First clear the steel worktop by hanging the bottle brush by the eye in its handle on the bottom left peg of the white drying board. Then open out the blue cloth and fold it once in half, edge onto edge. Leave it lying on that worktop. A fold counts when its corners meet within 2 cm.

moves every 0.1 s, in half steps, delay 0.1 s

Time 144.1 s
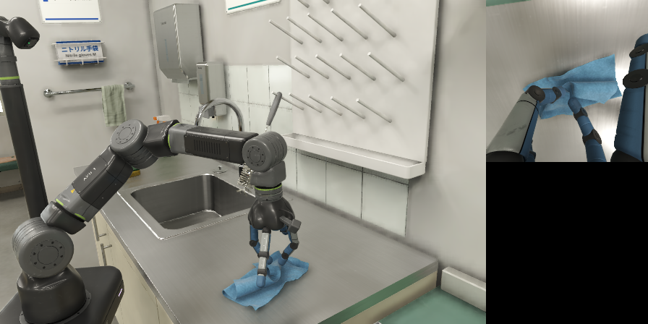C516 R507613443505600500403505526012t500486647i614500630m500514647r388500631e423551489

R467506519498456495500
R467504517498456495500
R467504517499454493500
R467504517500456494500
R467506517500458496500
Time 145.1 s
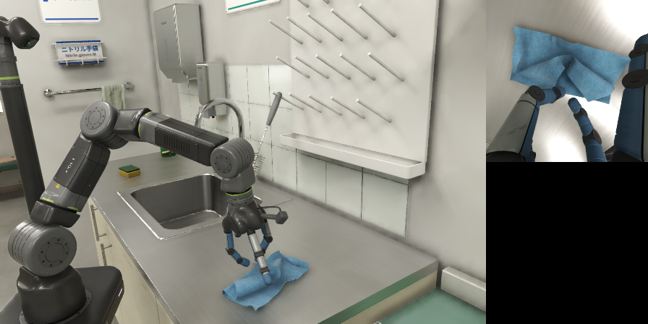C516 R495618450512599504405512470012t500486647i613500630m500514647r388500631e409540490

R500542500
R500540500
R500528500
hold
hold
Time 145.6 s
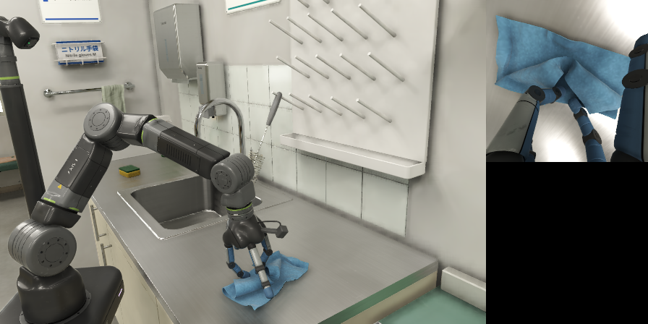C516 R495626450511599504406512469012t500486647i613500630m500514647r388500631e410542491

hold
R506500502499500504500t500497500m500504500
R513500505497500507500t500492500m501511500
R517500507496500509500t500487500m501518500
R515500506t500484500m500524500
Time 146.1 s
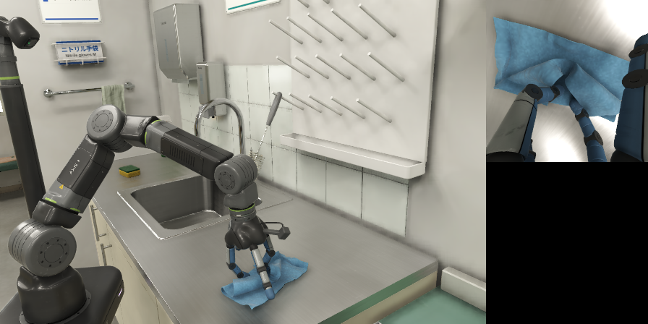C516 R497626450508600502405509469028t500478647i613500630m500522646r388500631e413544492

R514500503500500504500t500483500m500522500
R512502503500500504500t500482500m500524499
R514502503t500482500m500525499
R511502504499500504500t500482500m500528498
R513502505t500483500m500529497
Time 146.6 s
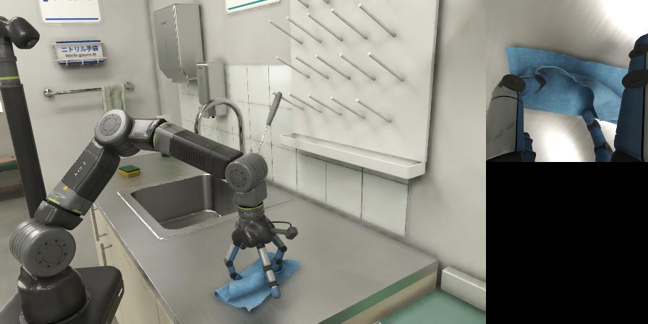C516 R499626451505600502405505469091t500450647i613500630m500557645r388500631e416546492

R511502504t500483500m500529496
R512500503t500483500m500527495
R512498503500500500500t500483500m500513500
R514500503499500502500t500484500m500502504
R513500505m500495505
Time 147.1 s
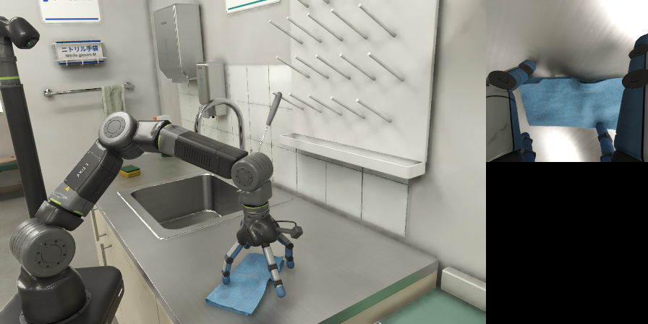C516 R502626452504600501405504469150t500422647i613500630m500589643r388500631e419548492

R513500505t500495499m500494504
R511500504
R511500504
R511500504m500498501
R514500503500500500500m500497501
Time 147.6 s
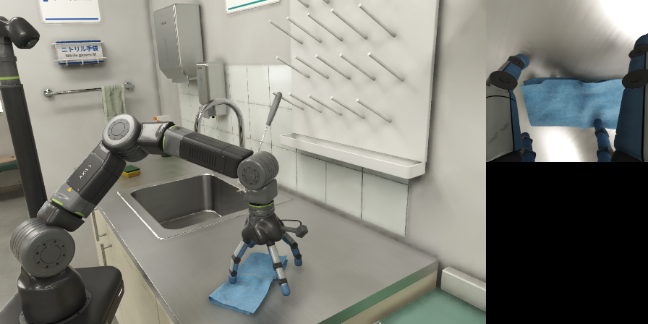C516 R504626453503600501405503469150t500418646i613500630m500585646r388500631e421550491

R514500503
R514502503
R511500504499500502500
R511500504
R511500504
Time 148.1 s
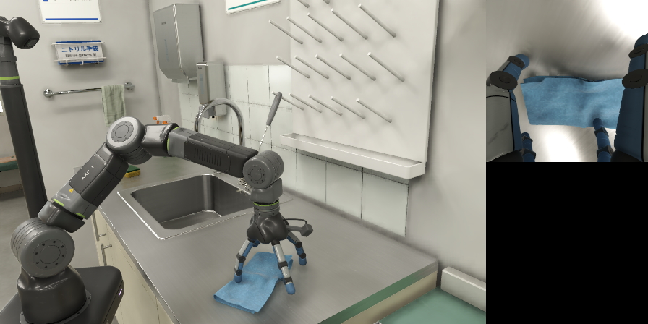C516 R507626454502600501405502469149t500418646i613500630m500583647r388500631e423552491

R514500503
R514500503m500501500
R512500503
R511500504
R511500504
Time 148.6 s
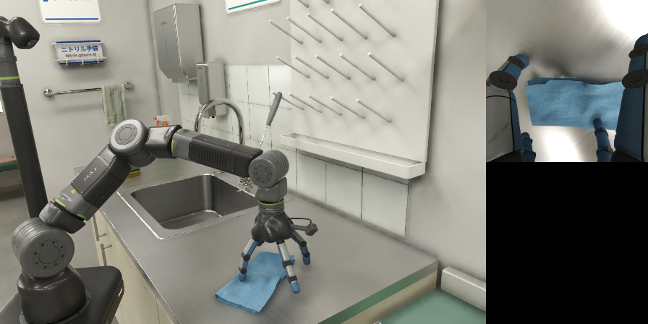C516 R510626455502600500405502469150t500417646i613500630m500584647r388500631e425553490

R511500504
R509500504
hold
hold
hold
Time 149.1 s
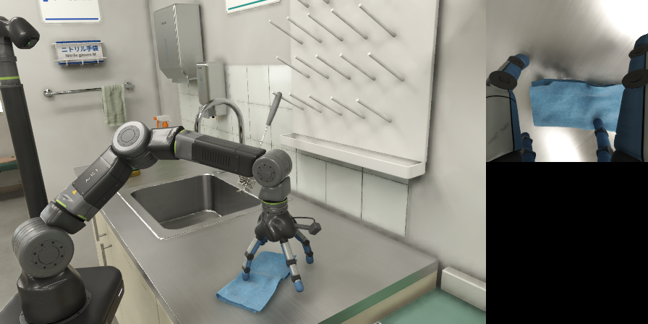C516 R511626455502600501405502469150t500417646i613500630m500584647r388500631e426554490

R500480500t500503500i501500499m500497500r498500498
R500460500t500509500m500491500
R499442497500506500500t500512500m500488500
R496440499500512500500t500510500m500489500r497500497
R494456498499524502500t500506500m500489500
R492474499499534502500t500504500m500488500e497502507
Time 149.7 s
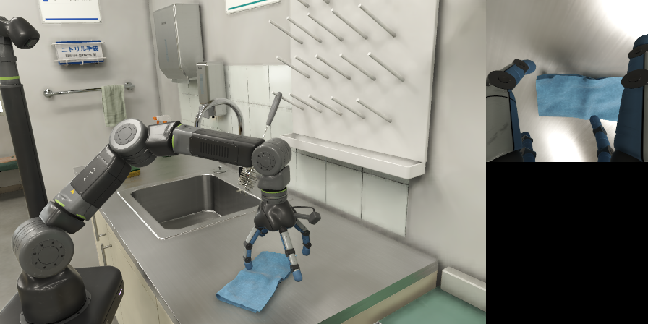C516 R511617455502600500404502473124t500430647i613500631m500570647r389500632e424552489

R491490496501542503500t500504500m500488500e499508513
R488496497502546501500t500506500m500488500
R488498497502546501500t500508500m500488500
R488496497500546500500t500508500m500488500
R489494496499544502500t500508500m500488500
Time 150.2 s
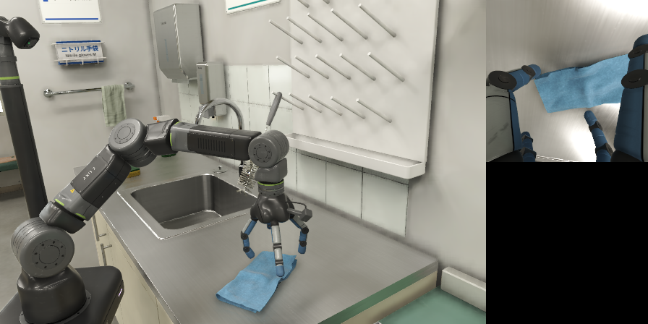C516 R509615455501600500400501504097t500440647i613500631m500552647r389500632e424553491

R490496498499544502500t500508500m500488500
R488496497499544502500t500508500m500488500
R488496497500546500500t500510500m500488500
R489496496500546500500t500512500m500487500
R490496498501544503500t500512500m500487500
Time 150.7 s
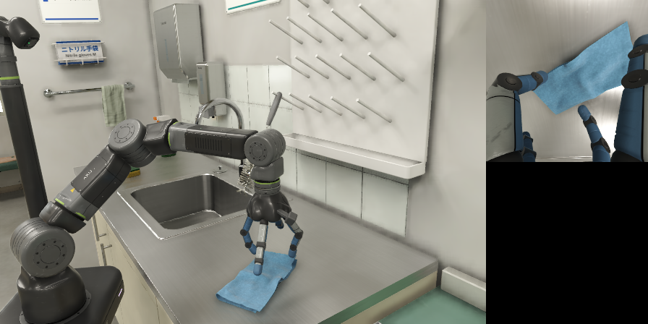C516 R506614454501600500407501537065t500453647i613500631m500535647r389500632e423553494

R492498499501536503500t500512500m500487500
R494498500499528502500t500512500m500494500
R496498499500516500500t500512500m500494499
Rt500512500m500496500
Rt500507500m500498499
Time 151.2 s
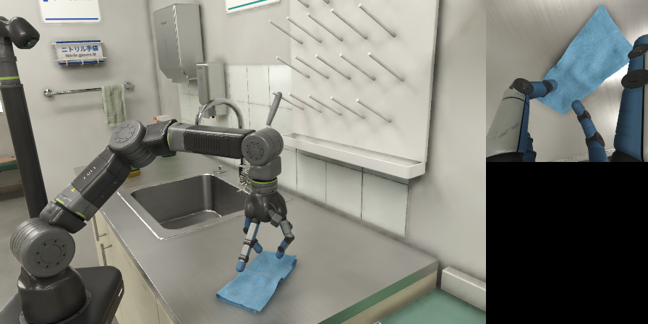C516 R505613454500600500418500557032t500473647i613500631m500521647r389500632e423554495

Rt500508496i500500499m500485493r498500498
R500500500t500502500i502500498m500498500r497500497
Rt500502501i503500497m500502502r496500496
R504496495500492500500t500485507i503500498m500522508r496500496
R507490488500484500500t500456507m500548507
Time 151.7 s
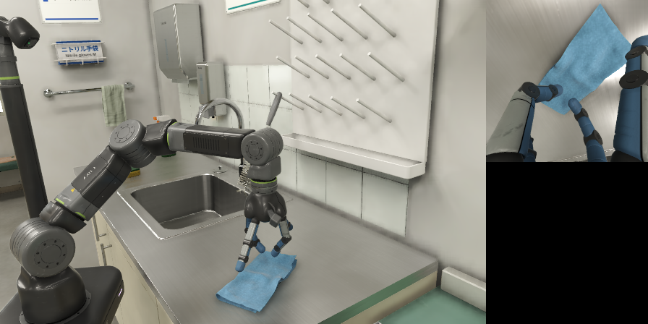C516 R505613454500600500418500557021t500480647i612500632m500517647r389500633e423554494

R514482476500472500500t500440500i503500497m500563500
R518476471500462500500t500454495i502500498m500551495
R524472467500456500500t500473493m500529493r496500496
R525470465500454500500
R525472465500454500500
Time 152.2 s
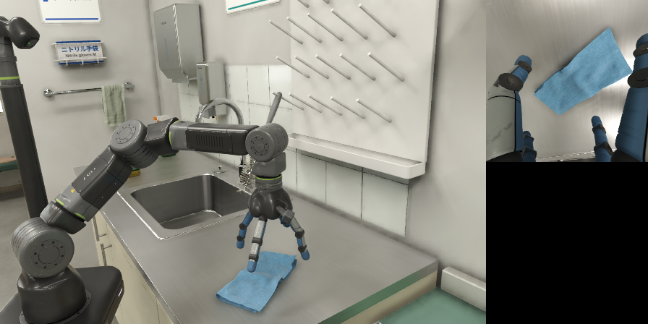C516 R508609448500600500407500536150t500415647i614500629m500584648r390500633e427553487

R523472464500454500500
R523472464500454500500t500501500r494500494
R524470462500454500500
R523470464500456500500r496500496
R522472466500456500500r496500496
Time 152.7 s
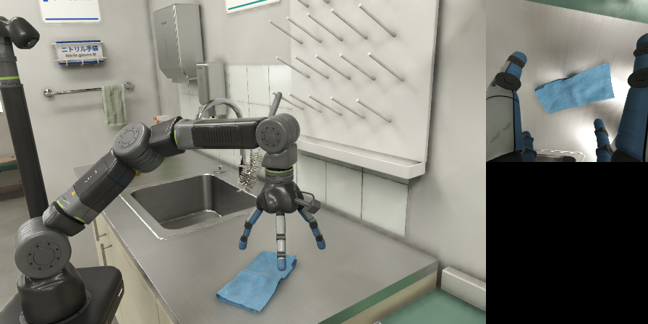C516 R513603440500600500400500502150t500414647i615500629m500586647r389500632e432554477

R518476471501464498500
R515482478501472498500r496500496
R510490487501484498500
R505496493500492500500
hold
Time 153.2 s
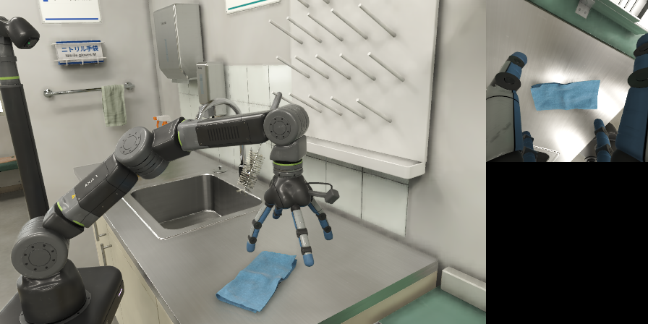C516 R517598435500600500402500480150t500414647i615500629m500586647r390500633e435555471

R500500500r496500496
hold
hold
hold
Rr494500494
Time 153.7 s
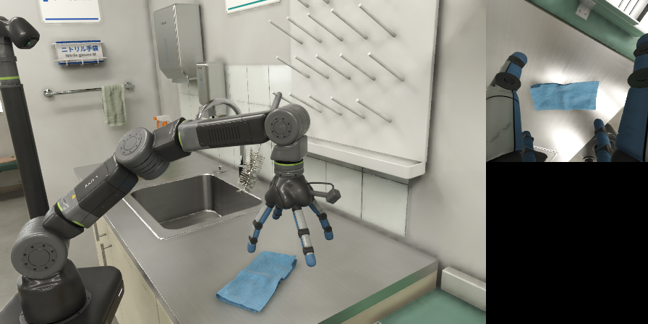C516 R517598435500600500402500480150t500414647i615500629m500586647r390500633e435555471

hold
Rr496500496
Rr496500496
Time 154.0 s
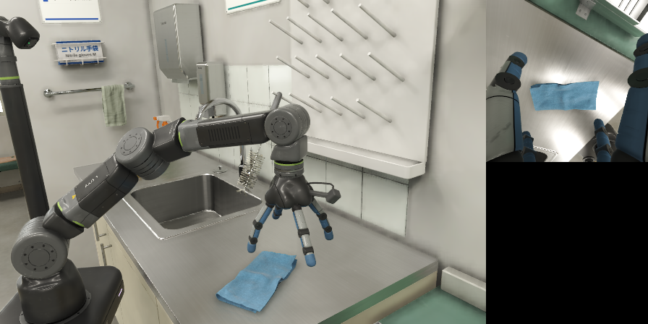C516 R517598435500600500402500480150t500414647i615500629m500586647r389500632e435555471

hold
Rr496500496
hold
hold
hold
Rr496500496
hold
hold
hold
Rr494500494
hold
Rr496500496
Rr496500496
hold
Rr496500496
hold
hold
hold
Rr496500496
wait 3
Rr496500496
done
